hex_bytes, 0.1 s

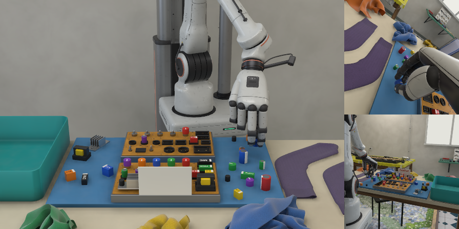R 236 612 1341, 0 100 0, -18 0 -98, 10, tips 21 51 176, 34 82 178, 9 82 178, -14 57 89, -30 56 80. Base. Camera 684, 0 37 93, 100 1 0

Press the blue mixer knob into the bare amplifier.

7657D57BE804815737FFF80D8277F38037E48008017F380080080D7F4800800800800800800
